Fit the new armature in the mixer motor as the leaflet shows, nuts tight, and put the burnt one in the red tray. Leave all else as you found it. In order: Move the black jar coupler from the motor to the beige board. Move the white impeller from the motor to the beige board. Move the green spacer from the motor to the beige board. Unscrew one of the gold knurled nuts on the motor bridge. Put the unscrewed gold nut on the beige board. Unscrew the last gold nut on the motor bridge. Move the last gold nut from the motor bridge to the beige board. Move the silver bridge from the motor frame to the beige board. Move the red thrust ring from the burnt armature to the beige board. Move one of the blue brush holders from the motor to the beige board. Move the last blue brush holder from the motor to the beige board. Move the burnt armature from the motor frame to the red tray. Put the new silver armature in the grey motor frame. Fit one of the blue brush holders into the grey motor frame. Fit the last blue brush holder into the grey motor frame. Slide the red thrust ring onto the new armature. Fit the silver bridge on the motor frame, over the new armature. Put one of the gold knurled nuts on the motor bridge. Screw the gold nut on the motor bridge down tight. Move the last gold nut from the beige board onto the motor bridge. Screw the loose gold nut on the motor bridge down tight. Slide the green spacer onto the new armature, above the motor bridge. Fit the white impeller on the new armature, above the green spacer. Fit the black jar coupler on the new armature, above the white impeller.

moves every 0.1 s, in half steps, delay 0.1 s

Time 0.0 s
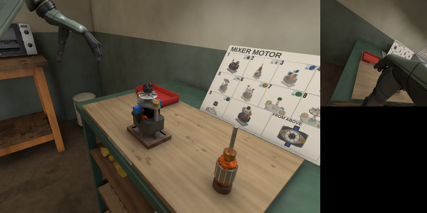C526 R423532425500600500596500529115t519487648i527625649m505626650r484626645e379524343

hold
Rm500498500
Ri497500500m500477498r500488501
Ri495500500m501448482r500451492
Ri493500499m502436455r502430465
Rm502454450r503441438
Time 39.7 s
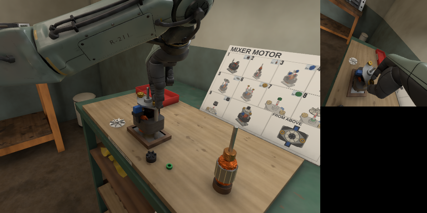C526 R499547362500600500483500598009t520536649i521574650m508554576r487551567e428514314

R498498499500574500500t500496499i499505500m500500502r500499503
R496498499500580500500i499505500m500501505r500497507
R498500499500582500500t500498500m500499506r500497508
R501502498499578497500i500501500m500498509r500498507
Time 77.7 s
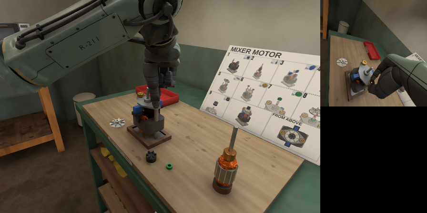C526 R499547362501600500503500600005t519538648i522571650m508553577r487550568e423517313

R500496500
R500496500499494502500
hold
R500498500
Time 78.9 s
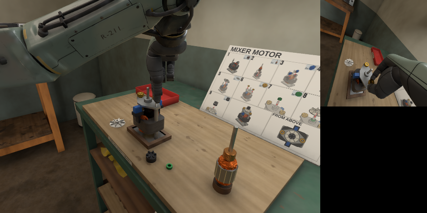C526 R499543362500600500492500600005t520539648i522572650m509554576r487552568e428514314

hold
R505498491500504500500
R512498483500508500500
R519506477500516500500
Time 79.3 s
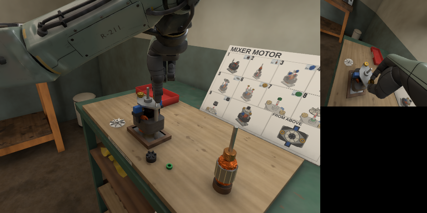C526 R501543360500600500495500600005t520539648i523572650m509554576r487552568e428514313

R522518474500524500500
R521528471500528500500
R521532471501532498500
R522536474501534498500
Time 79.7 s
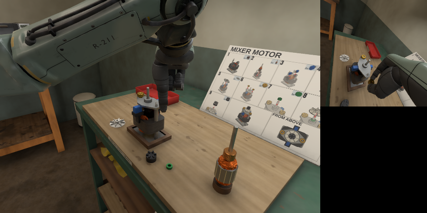C526 R505549354500600500516500599005t520539648i523572650m509554576r487552568e425516310

R519540475500536500500
R517542476498536499500
R515546480499534497500
R512546485501534498500
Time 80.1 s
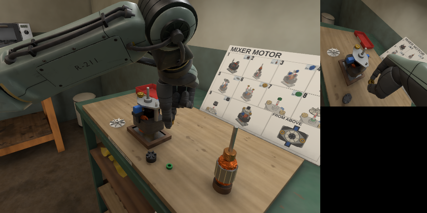C526 R509558349499600500542500591005t520539648i523572650m509554576r487552568e419520308

R509548486501534498500
R508548488499534497500
R507548492499534497500
R503548497498528499500
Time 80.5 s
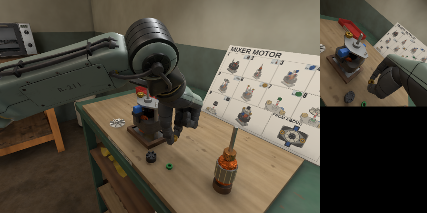C526 R512569346500600500565500576005t520539648i523572650m509554576r487552568e412524307

R501544498498520499500
R500536500501510498500
R500526500
R500512500
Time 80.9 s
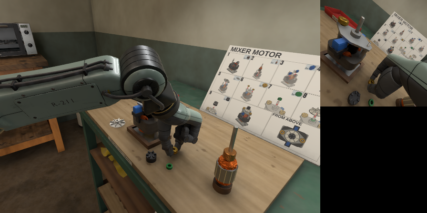C526 R512577345500600500571500570005t520539648i523572650m509554576r487552568e409525307

hold
hold
Rt502509498i500490497
Rt500499500i500499500
Ri500501500
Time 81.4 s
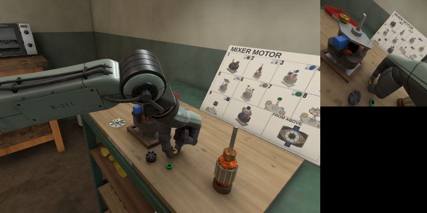C526 R512577346500600500571500570006t520538648i522572650m509554576r487552568e409525307

R500502500
Rt500501500i500501500
Rt500500499i500502500
Rt500496500i500506500m500500501r500500501
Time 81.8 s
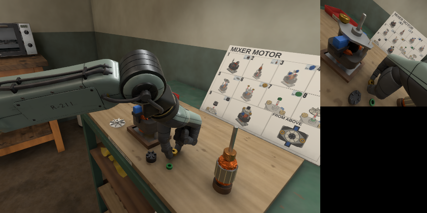C526 R512577345500600500571500570008t520536649i522573650m509554576r487552568e409525307

Rt500495500i499509500m500501504r500498505
Ri498509500m500498509r500497508
Rt500499500m499498509r500497508
Rt500501500i498504500m499498508r500499506
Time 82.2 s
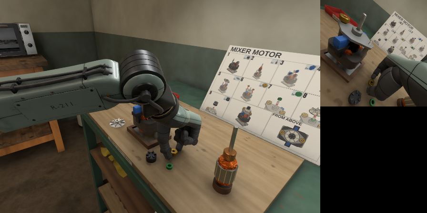C526 R512577346500600500571500570016t520532649i521580650m509553583r487549574e409525307

Rr500500504
R500492500i498501500m500500503
R500478500t500506499i500496499
R499458502500506500500t501513497i502487497m500500497r500500497
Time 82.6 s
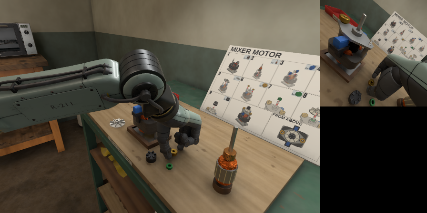C526 R512576345500600500571500570016t520533649i520583650m508552588r487549579e409525307

R499438504500514500500t501518495i503481495
R493428508500520500500t499495501i499502501m500500502r500500501
R489422513499528502500i499508503m500500503
R485422520499532502500
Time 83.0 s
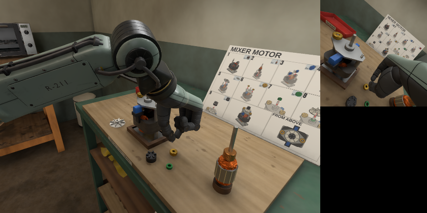C526 R511562347500600501580499561002t520542647i521573648m508552588r487549578e407526309

R480424527498532499500t500495501m500501501
R473430535498534499500
R466436543499534502500
R462446550499534502500
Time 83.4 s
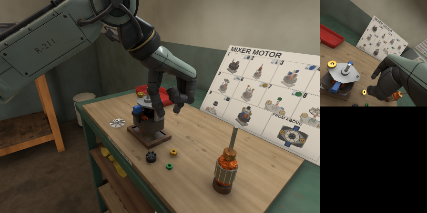C526 R505546353501600500593499538014t519533649i521579650m508553590r487549579e405526314

R457456557499532502500
R453468562500532500500
R451480563500534500500
R451496561499530502500
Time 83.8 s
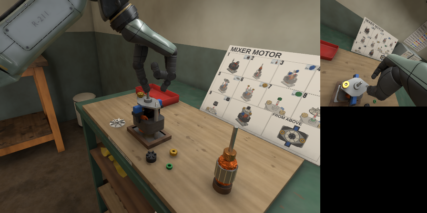C526 R495537366501600501599499513014t519533649i521579650m508553590r487549579e402526322

R458512555499524502500
R469524540500518500500
R482528521500510500500
R493522508
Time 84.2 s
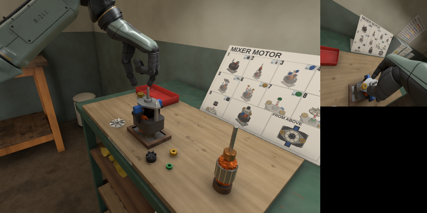C526 R487540377501600500600499495014t519533649i521579650m508553590r487549579e398526326

R497510501499500502500
hold
hold
hold
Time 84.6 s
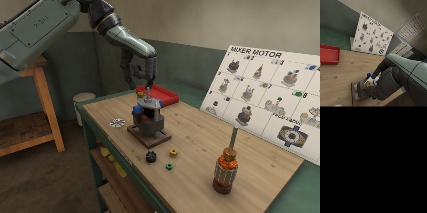C526 R487542377500600500600500494014t519533649i521579650m508553590r487549579e398526326

R500512500
R500524500
R500526500
R500522500
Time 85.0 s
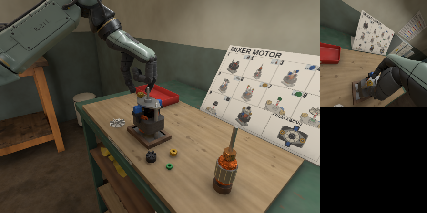C526 R487546377500600500600500495014t519533649i521579650m508553590r487549579e397527325

R500512500
hold
hold
R500500500t500503500i500498500
R500502500t500506500i500495500
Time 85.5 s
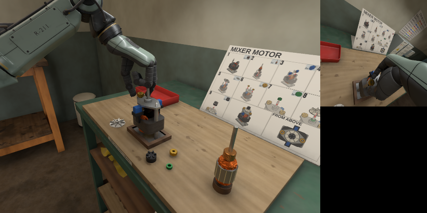C526 R487548377500600500600500495013t519533649i521579650m508553590r487549579e397527324

Ri500495500
Rt500505500i500494500
Rt500499500i501494500
R500502500500496500500i501496500
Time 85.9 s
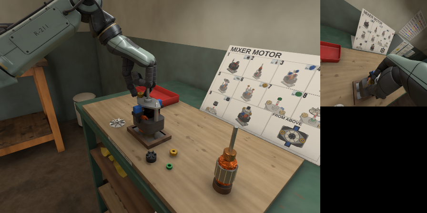C526 R487548377500600500600500495007t519538649i521574651m508553590r487549579e396527324

R500502500500470500500t501509497i502491497m500500498r500500499
R499502502500442500500t502519494i503483493m500499496r500500496
R500502500500430500500t502525492i504476490
R500500500502428501500m500500496r500500496
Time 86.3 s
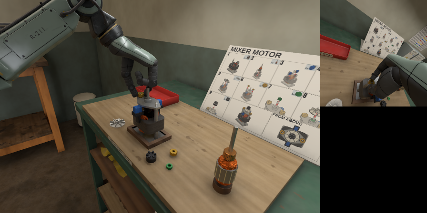C526 R487548377500600499595500531004t519539648i522572650m508552586r487549576e396528320

R502500501502428501500m500500496r500500497
R502498501500428500500m500500496r500500497
R502498501500428500500t504523492m500500496r500500497
R502498501502428501500m500500496r500501497
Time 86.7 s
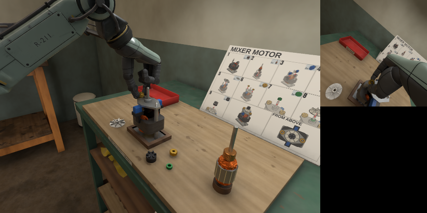C526 R487548377501600499564500577004t519539648i521571650m508553582r487549572e401527317

R502498501501424503500
R502498501501422503500i504478491m500500497r500501497
R502498501501424503500
R502498501500428500500m500501497r500501498
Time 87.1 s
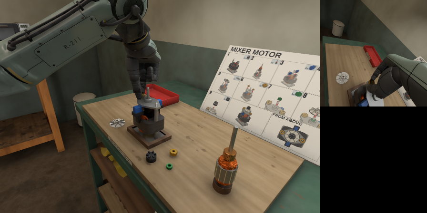C526 R487548378500600500511500599004t519539648i521571650m508553578r487550569e414521318

R502496501500450500500
R502496501499480502500
hold
hold
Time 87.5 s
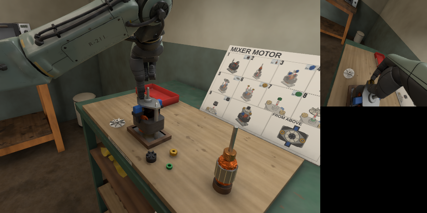C526 R487548378500600500488500599005t520539648i522571650m508554576r487551568e419518320

R502498501500498500500t501516495i502485495
R502498501500494500500t500504499i500497499
Rt500499500i500501500
R502496501500502500500
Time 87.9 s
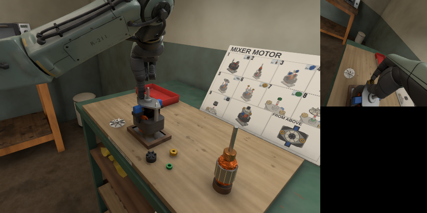C526 R487547378500600500485500599007t520538649i521573650m508554576r487551568e420517320

R500498500500530500500t500499500i500501500
R498500499500560500500
R496500499500574500500t500497500i500503500
R499498497500578500500t500496500i500504500
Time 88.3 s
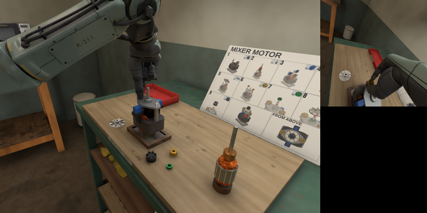C526 R487547378500600500523500597009t520536649i521574650m508554576r487551568e411523318

R498500499501578498500
R498502499501576498500t500499500i499502500m500500502r500499503
R498500499500574500500i499501500m500500507r500499506
R498500499498572499500i499501500r500499506
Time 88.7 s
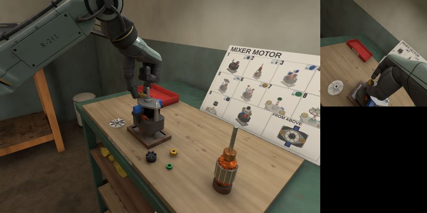C526 R487547377499600501573500568014t520533649i521578650m508553578r487550571e400527317

R500500500498572499500m500497506r500499507
R500500500498572499500i500501500m500498505r500499506
R498500499498572499500m500500506
R498500499498572499500
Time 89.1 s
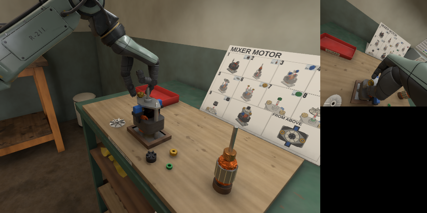C526 R487547377499600501598500519013t520533649i520579650m508551586r487549579e396528321

R500500500499554497500m500501502
R499500502498524499500m499500502
hold
Rm500500501
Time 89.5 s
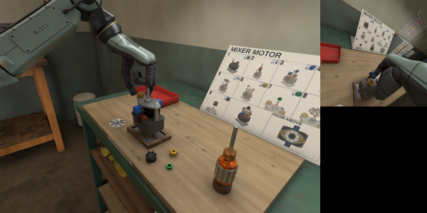C526 R487547377500600500600500494014t520533649i521580650m508552589r487549579e397527324

hold
R500502500t500504500i500496500
R500504500t500505500i501495500
Rt500505500i501495500
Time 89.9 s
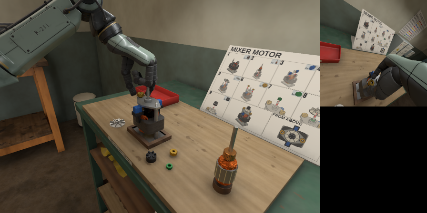C526 R487547377500600500600500495009t520536649i521577650m508552590r487549579e397527324

Rt500504500i501495500
Rt500499500i500495500
Rt500501500i500499500
R500502500500480500500t500507498i500494498m500500499r500500499
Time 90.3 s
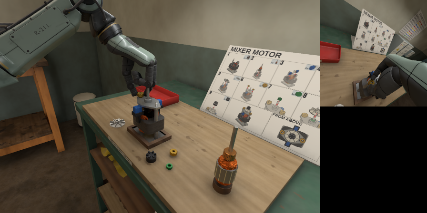C526 R487547377500600500600500495007t520537649i521573651m508552590r487549579e397527324

R500502500500450500500t501513496i502489496m500500496r500500496
R501500498500434500500t501516495i502485495
R501500498500430500500m500500496r500500496
R502500501502430501500m500500496r500500497
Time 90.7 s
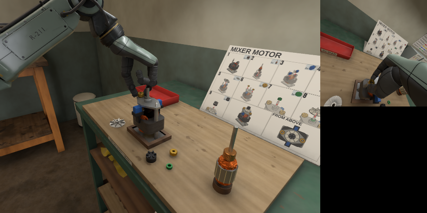C526 R487548377500600499592500539004t521539648i521572650m508552586r487549575e396528319

R502500501502430501500m500500496r500500497
R503500499502428501500m500500496r500501497
R503500499502426501500
R502500501502424501500m500500496r500501497
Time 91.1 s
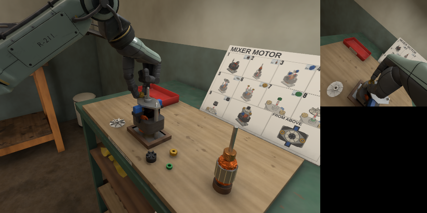C526 R487547377500600500557500582004t521539648i521572650m508552581r487550571e403526317

R502500501502422501500
R502500501500422500500m500500497r500501497
R502500501499426502500m500501498
R502498501501440503500
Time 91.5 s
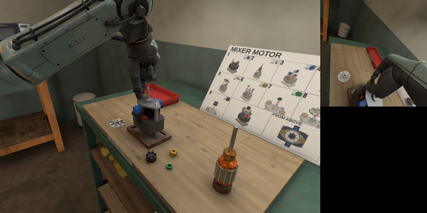C526 R487548378501600500502500600004t521539648i521572650m508553577r487551568e416520319

R502498501501468503500
hold
hold
R502500501500496500500t499513496i502488496m500501499r500501499
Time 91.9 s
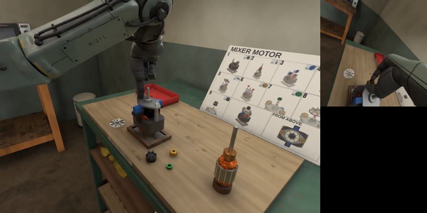C526 R487547378500600500488500599005t521539648i521572650m508554577r487551568e419518320

R502500501500494500500t500505499i501495499m500500499r500501500
R502498501500496500500t500499500i500501500m500499500r500499500
R502498501500504500500m500499501r500499501
R500500500498530499500
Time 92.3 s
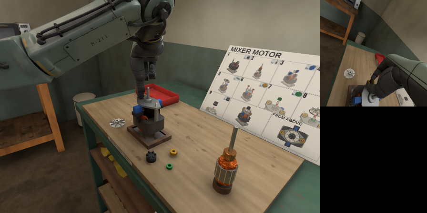C526 R487547378500600501487499599007t522537649i521574650m509553576r487551568e420518320

R498500499498558499500t499500500i500501500
R498498499500574500500t500498500i500502500
R499500497500580500500t500496500i499504500
R498500499501578498500t501496499
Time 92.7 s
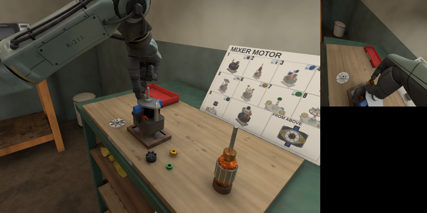C526 R487547377499600500538500592010t521535649i521576650m508553577r487551568e408524317

R498500499501576498500t500498500m500500502r500500501
R498500499500574500500i500501500m500501505r500498506
R498500499498572499500t499500501i500501500m500499504r500499506
R500500500499570497500t499500500m499499509r500499507
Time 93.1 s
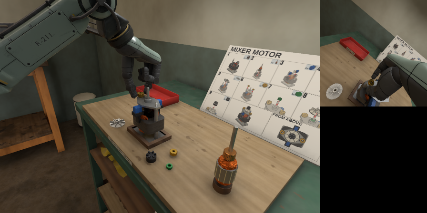C526 R487547377499600500582500557014t521533649i521579650m509553581r487549573e398528318

R500502500499572497500r500499506
R498500499498572499500
R497500501498572499500m500500503
R499500502498554499500m500501502r500500501
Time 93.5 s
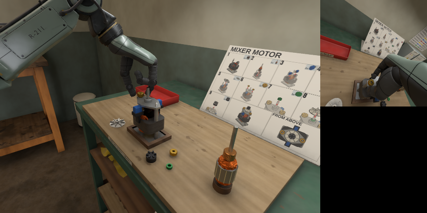C526 R487547377500600501600500505014t520533649i521579650m508552588r487548579e396527322

R500500500498524499500
hold
hold
Ri500499500
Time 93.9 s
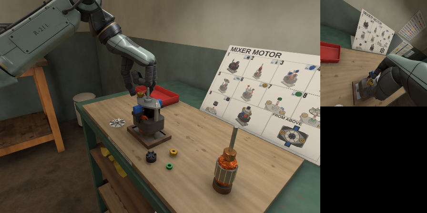C526 R487547377500600500600500494014t520533649i521579650m508553589r487548579e396527324

R499502502t499504500i500496500
Rt499505500i500494500
R500502500i501494500
Rt500504500i501494500
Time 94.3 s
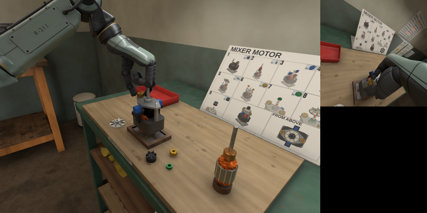C526 R487547377500600500600500495008t519537649i521574651m508553589r487548579e396527324

Rt500504500i500499500
R500500500500494500500t501504499i501494498
R500500500500468500500t501510497i502488496m500500496r500500497
R500500500500442500500t502514495i503484494r500500496
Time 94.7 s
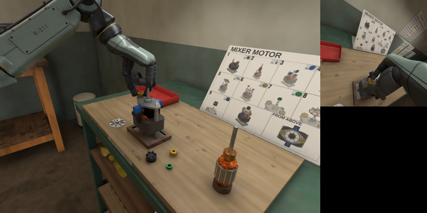C526 R487547377500600500600500506005t520538649i521573650m508553589r487548579e396527323

R500500500502432501500i502485495m500500496
R500500500502430501500t501514496i502484495m500500496r500500497
R500500500502430501500m500500496r500500497
R500500500500428500500m500500496r500500497
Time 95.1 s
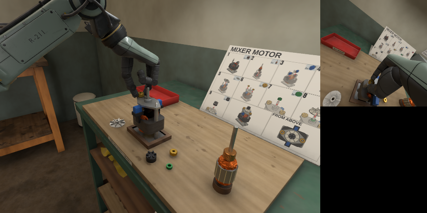C526 R487547377500600500583500556005t520539648i521572650m508553583r487548574e397528318

R500500500500428500500m500500496r500501497
R502500501501426503500r500501497
R502500501501424503500m500500497r500501497
R500500500501424503500m500500497r500501497
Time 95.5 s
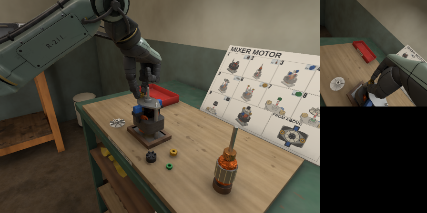C526 R487547378501600500539500592005t520538648i521571650m508553579r487549570e407525317

R500500500499424502500
R500500500499428502500
R500500500501450503500m500501499r499502499
hold
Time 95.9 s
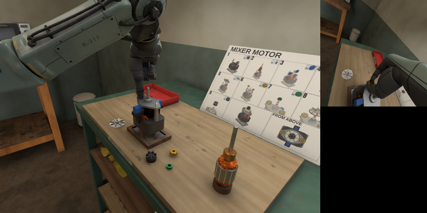C526 R487547378500600501489499599005t520538648i521571650m508554576r487551568e419518319

hold
R500500500498496499500t500514496i502487496
R500500500498494499500t500506498i501494498
R500500500500496500500t500499500i500500499
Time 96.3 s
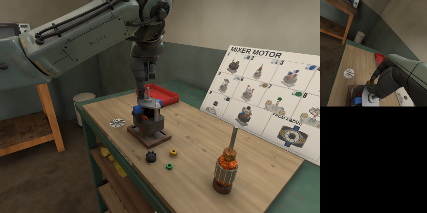C526 R487547378500600500486500599006t520538648i521572650m508554576r486552567e420518320

R501498498500502500500i500501500
R501498498500530500500t500499500
R500500500500560500500t500499500i500501500
R498500499500574500500t500498500
